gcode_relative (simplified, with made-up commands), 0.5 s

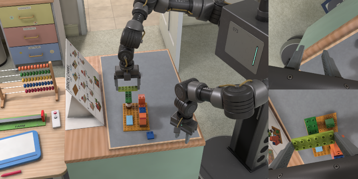R 594 -245 955, 0 0 -100, -90 43 0, 95. L 499 99 872, 0 0 -100, 37 -93 0, 42. Base. Camera 1137 901 2035, -34 -68 -65, -88 47 -2

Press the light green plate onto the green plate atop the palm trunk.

T1 G91 G1 X-0.6 Y0.8 Z-29.6 A0.0 B0.0 C0.0 S85.1
